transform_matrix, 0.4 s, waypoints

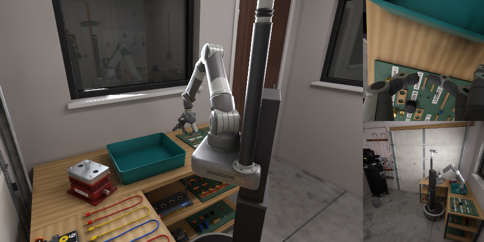R 398 -417 125, -1 0 -100, 93 -38 -1, 17, tips 0 -22 158, 30 123 158, 0 19 160, -30 124 157. Base. Camera -109 867 753, 37 -86 -35, -92 -40 0
matrix: 0.380 0.925 -0.007 0.398 0.925 -0.380 0.003 -0.417 0.000 -0.008 -1.000 0.125; gripper: 0.017; thumb: 0.000 -0.022 0.158; index: 0.030 0.123 0.158; middle: 0.000 0.019 0.160; ring: -0.030 0.124 0.157
base: 0.000 0.000 0.000

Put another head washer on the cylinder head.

matrix: 0.539 0.842 -0.003 0.356 0.842 -0.539 -0.004 -0.536 -0.005 -0.001 -1.000 0.062; gripper: 0.018; index: 0.030 0.125 0.156
